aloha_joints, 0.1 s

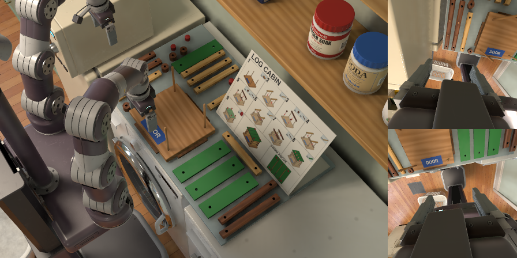R joints -37 -1 5 122 0 55 37, 288 -15 339, 0 0 -100, 0 -100 0, 94. L joints 30 11 7 108 0 54 -30, 369 366 314, 0 0 -100, 0 -100 0, 94. Torso joints 803. Base. Camera -41 -824 1694, 27 43 -86, 82 -57 -3
[0.515, 0.193, 0.130, 1.884, 0.000, 0.936, -0.515, 1.00, -0.649, -0.022, 0.086, 2.123, 0.000, 0.956, 0.649, 1.00, 0.803, 0.000, 0.000, 0.000]

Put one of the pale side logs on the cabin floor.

[0.512, 0.184, 0.130, 1.891, -0.001, 0.934, -0.512, 1.00, -0.647, -0.030, 0.086, 2.131, 0.001, 0.953, 0.646, 1.00, 0.803, 0.013, 0.018, -0.004]
